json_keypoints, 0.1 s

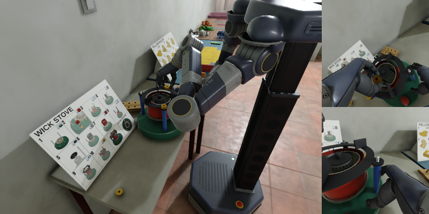R 378 -10 95, 44 40 -81, 75 -66 8, 76, tips 15 2 124, 23 92 126, 6 93 125, -10 41 66, -21 39 59. L 403 81 263, 0 0 -100, -99 14 0, 19, tips 16 -27 124, 23 -62 125, 6 -61 125, -10 -43 56, -22 -42 51. Base. Camera 265 828 700, 18 -78 -59, -98 -20 -4
{"right": {"points": [325.2, -58.2, 192.0, 342.1, 21.3, 91.6, 413.5, -42.1, 99.1], "thumb": [14.8, 1.5, 124.3], "index": [23.4, 92.1, 125.6], "middle": [5.9, 92.6, 124.9], "ring": [-9.8, 40.5, 65.8], "little": [-20.9, 38.8, 59.3]}, "left": {"points": [403.6, 80.7, 383.2, 383.9, 83.7, 263.3, 422.6, 78.2, 263.2], "thumb": [15.6, -27.2, 124.0], "index": [23.5, -62.1, 125.4], "middle": [6.0, -60.6, 125.2], "ring": [-10.0, -43.1, 55.7], "little": [-22.0, -42.2, 50.9]}, "base": [0.0, 0.0, 0.000]}

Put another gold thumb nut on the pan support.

{"right": {"points": [325.2, -58.5, 191.9, 342.0, 21.0, 91.4, 413.5, -42.5, 99.0], "thumb": [15.1, 2.2, 124.3], "index": [23.4, 92.2, 125.6], "middle": [6.3, 92.1, 124.9], "ring": [-9.9, 40.6, 65.1], "little": [-21.0, 38.8, 58.9]}, "left": {"points": [390.6, 26.8, 378.7, 378.1, 27.8, 258.7, 402.3, 26.3, 258.6], "thumb": [17.1, -41.1, 120.1], "index": [22.9, -54.2, 123.5], "middle": [5.5, -55.3, 123.0], "ring": [-10.1, -43.4, 55.6], "little": [-21.3, -41.3, 51.6]}}
